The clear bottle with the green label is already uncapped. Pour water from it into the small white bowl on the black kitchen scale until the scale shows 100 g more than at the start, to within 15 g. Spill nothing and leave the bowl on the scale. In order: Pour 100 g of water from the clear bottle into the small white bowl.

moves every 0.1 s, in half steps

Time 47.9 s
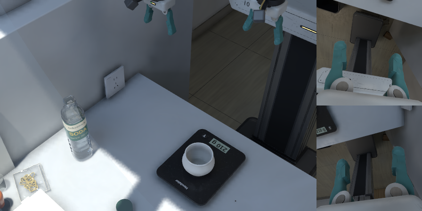C546 R500665482500600500426500567072e548568524 L562652453500600500426500567072e627563477

R502498501 L502498501
R494506494495500504500
R484518485489502510500
R470532473482504517500
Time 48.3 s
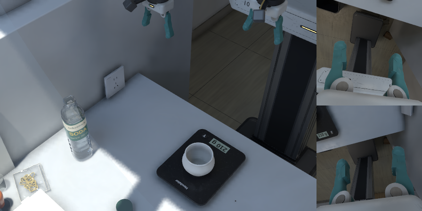C546 R498667480497600497426500567072e547568524 L562652453500600500426500567072e627563477

R461542465479504522500
R454548461474504526500
R453548458473504527500
R453548458470506528500
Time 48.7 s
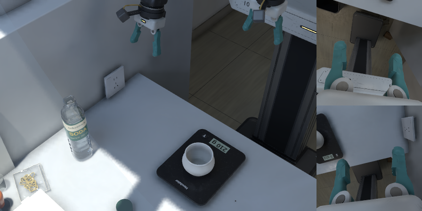C546 R488678472480596480428500570072e541572520 L562652453500600500426500567072e627563477

R453548458471506529500
R452548459471506529500
R453548458471506529500
R453546458471506529500
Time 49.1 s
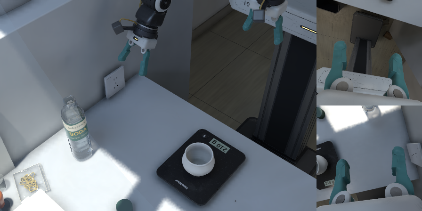C546 R478688463461585464431500573072e533579514 L562652453500600500426500567072e627563477

R455546459472506532500
R456544462472506532500
R457544463473506530500
R457542463475508531500
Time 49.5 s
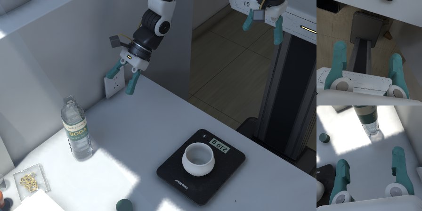C546 R469697455444568452435500576072e526591506 L562652453500600500426500567072e627563477

R457542463475508531500
R459542464475508531500
R462540466475506531500
R464538467475506531500
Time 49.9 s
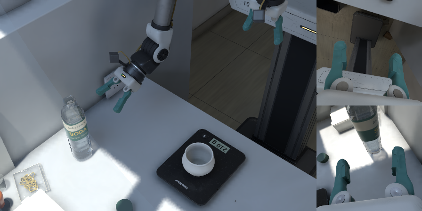C546 R460705448430546446439499579072e520607499 L562652453500600500426500567072e627563477

R467534469477506528500
R473528475479506525500
R480522482484506521500
R489514491489504514500
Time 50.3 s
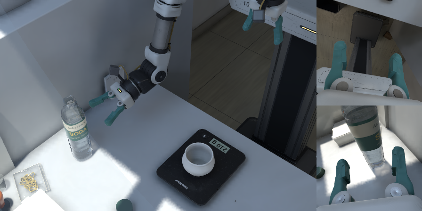C546 R455711444422529444442500581072e519624495 L562652453500600500426500567072e627563477

hold
R503498499499500502500
hold
hold
hold
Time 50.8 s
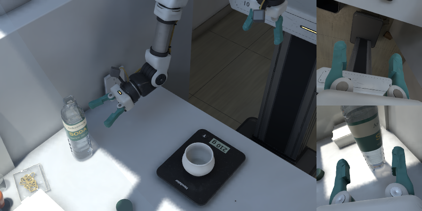C546 R455712443421526444442500582072e519626495 L562652453500600500426500567072e627563477

hold
hold
R502496501
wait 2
R500498500
R487500491
R473504480500498500500
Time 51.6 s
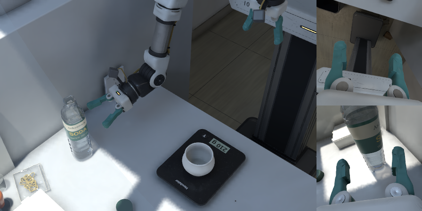C546 R453712442421526444442500582072e519627495 L562652453500600500426500567072e627563477

R459508471
R452508467500498500500
R451506466
R457502467
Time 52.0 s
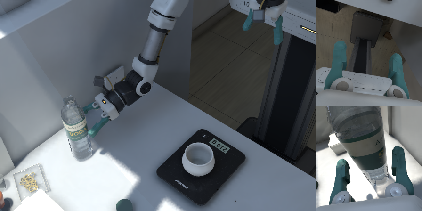C546 R443714435422526443441500581072e518636496 L562652453500600500426500567072e627563477

R465498473
R477496480
R488496490
hold
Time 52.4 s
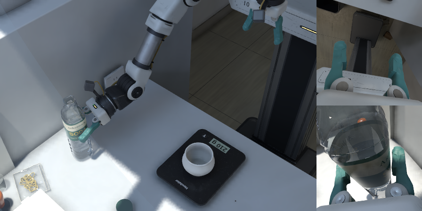C546 R438713431422526443441500581072e519642496 L562652453500600500426500567072e627563477

hold
R503498502500500500478
hold
R502498501
hold
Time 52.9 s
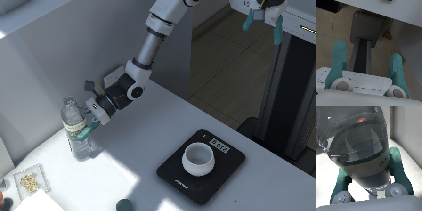C546 R438713432422526443441500581057e519642496 L562652453500600500426500567072e627563477

hold
R503498499
hold
R503498499500500500495
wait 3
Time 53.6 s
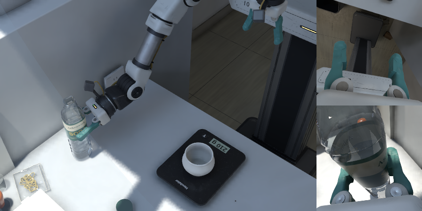C546 R438713431422526443441500581054e519642496 L562652453500600500426500567072e627563477

hold
hold
hold
R502490501
R502482501
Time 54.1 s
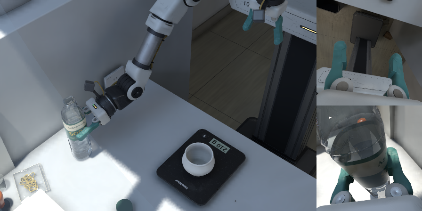C546 R438713431422526443441500581053e519642496 L562652453500600500426500567072e627563477

R502468501
R502458501
R502456501
R502462501
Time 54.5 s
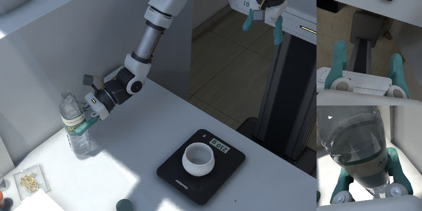C546 R438707431422526443441500581053e518635496 L562652453500600500426500567072e627563477

R503476499
hold
hold
R502496501
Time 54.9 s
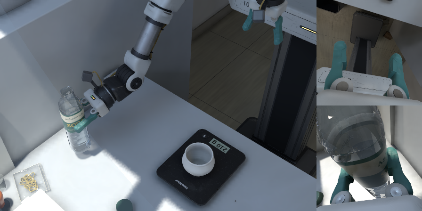C546 R438705431422526443441500581053e518632496 L562652453500600500426500567072e627563477

hold
R513496499502496501500
R532496492502488501500
R550494482502478504500
R562494478506472506500
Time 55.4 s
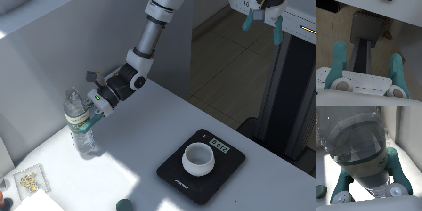C546 R443704430426526438435499576053e518630495 L562652453500600500426500567072e627563477

R569494475510470511500
R573494476512468515500
R574494474512466518500
R571494475514466519500
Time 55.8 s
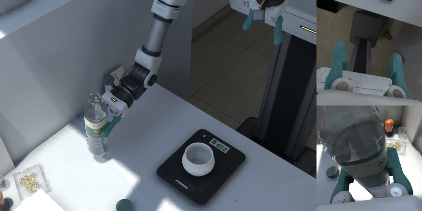C546 R456704425438525426422487561053e521625493 L562652453500600500426500567072e627563477

R569496475513468520500
R567496477512470522500
R564496479512470525500
R561498480511470526500
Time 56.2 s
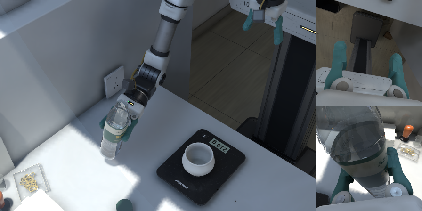C546 R469704420451525416414470541053e524623490 L562652453500600500426500567072e627563477

R557502482511472526500
R556502484509474527500
R553504484508474529500
R551506483506474530500
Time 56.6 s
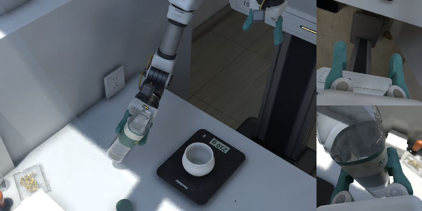C546 R480705416463523410415452523053e528623486 L562652453500600500426500567072e627563477

R549510484506476530500
R545516486505476532500
R541522488504478534500
R538528489501480534500
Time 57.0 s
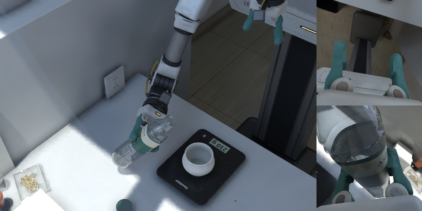C546 R489708413474519405425434507053e532628483 L562652453500600500426500567072e627563477

R534532491501482534500
R530534494501482534500
R522532495500486536500
R517528496499490538500
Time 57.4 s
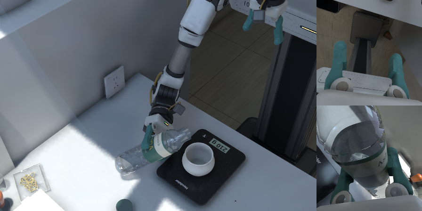C546 R494715411482515403443418498053e535638482 L562652453500600500426500567072e627563477

R507524500498494539500
R499518502499498538500
R494508501499500535500
R496492502498500529500
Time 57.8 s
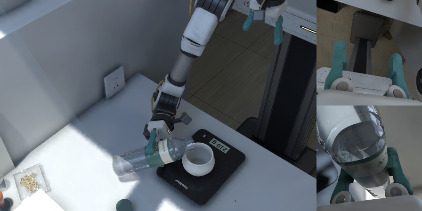C546 R494719411481509402466406498053e536646483 L562652453500600500426500567072e627563477

R499484502498500525500
R500484500498500518500
R500490500500500512500
R501494503498500506500
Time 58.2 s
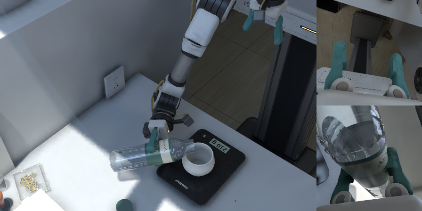C546 R494717410480506402478402499053e537646482 L562652453500600500426500567072e627563477

R501496503
hold
hold
hold
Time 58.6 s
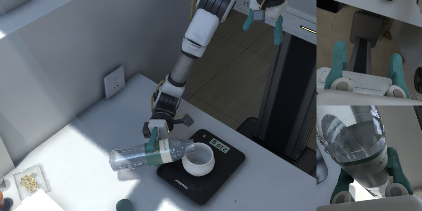C546 R494717411480505402479402499053e537646482 L562652453500600500426500567072e627563477

hold
hold
hold
hold
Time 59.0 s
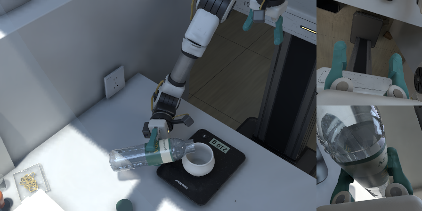C546 R494717411480505402479402499053e537646482 L562652453500600500426500567072e627563477

hold
hold
hold
R502496501501500503500
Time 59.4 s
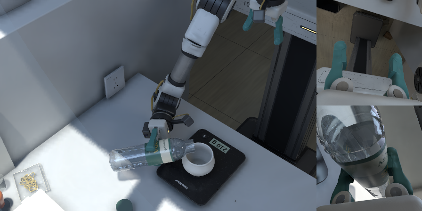C546 R494717411480505402479402499053e537646482 L562652453500600500426500567072e627563477

hold
hold
hold
hold
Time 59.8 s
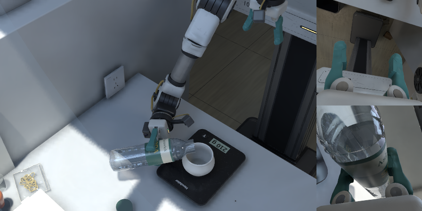C546 R494717410480505402480402499053e537646482 L562652453500600500426500567072e627563477

hold
hold
hold
hold
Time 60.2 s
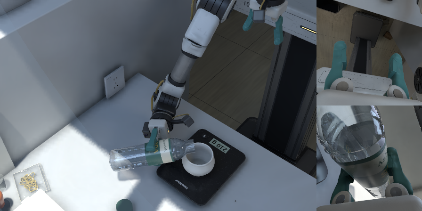C546 R494717410480505402480402499053e537646482 L562652453500600500426500567072e627563477

hold
hold
hold
hold
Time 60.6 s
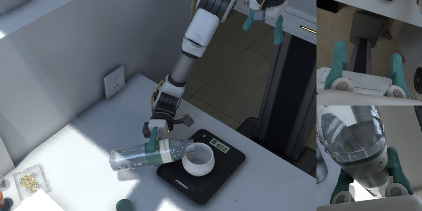C546 R494717410480505402480402499053e537646482 L562652453500600500426500567072e627563477

hold
hold
hold
hold
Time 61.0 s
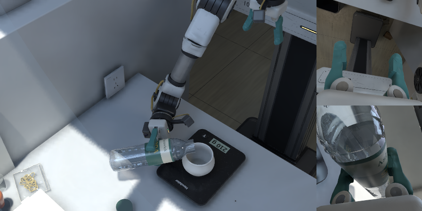C546 R494717410480505402480402499053e537646482 L562652453500600500426500567072e627563477

R502496501499500504500
R502496501499500509500
R502494501500500512500
R501494503500500512500
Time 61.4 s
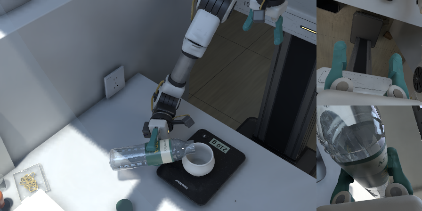C546 R494717410480504402484401499053e538646482 L562652453500600500426500567072e627563477

R502492501498500511500
R503492502498500511500
R502492501499500509500
R502492501
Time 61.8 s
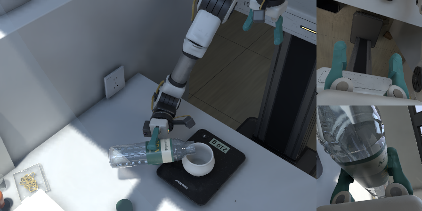C546 R494716411480502402490400499053e538646482 L562652453500600500426500567072e627563477

hold
R502494501499500502500
hold
hold
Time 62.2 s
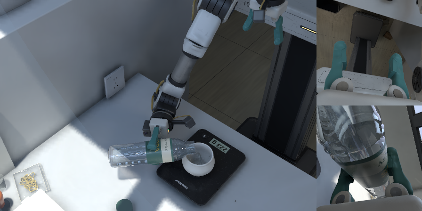C546 R494716410480502402491400500053e538646482 L562652453500600500426500567072e627563477

hold
hold
hold
hold
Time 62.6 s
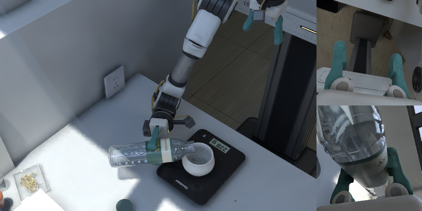C546 R494716410480502402491400500053e538646482 L562652453500600500426500567072e627563477

hold
R503496502501500503500
R503494502
R502494501499500504500
